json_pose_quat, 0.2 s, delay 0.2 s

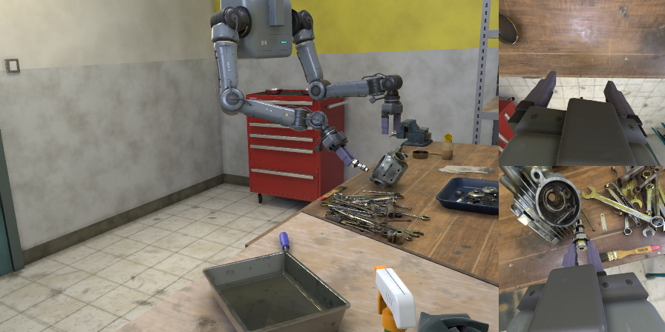R 546 -95 884, 70 3 -71, 8 -100 4, 22. L 512 291 947, 0 0 -100, 0 -100 0, 94. Base. Camera 1503 -1610 1317, -69 69 -24, 71 70 -4
{"right": {"position": [0.546, -0.095, 0.884], "rotation": [0.003, 0.924, 0.043, 0.380], "gripper": 0.022}, "left": {"position": [0.512, 0.291, 0.947], "rotation": [0.000, 1.000, 0.000, 0.000], "gripper": 0.094}, "base": [0.000, 0.000, 0.000]}

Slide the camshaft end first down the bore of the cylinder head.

{"right": {"position": [0.562, -0.095, 0.923], "rotation": [-0.038, 0.937, 0.163, 0.307], "gripper": 0.000}}
